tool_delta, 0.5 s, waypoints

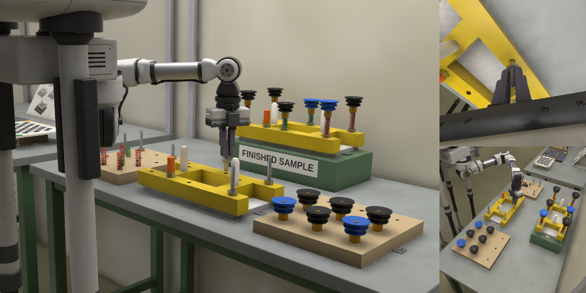R 27 324 1469, 0 100 0, 92 0 39, 9. Base. Camera 407, 0 21 98, 100 -2 0

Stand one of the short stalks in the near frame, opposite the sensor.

R500500509500500499491 B500500500
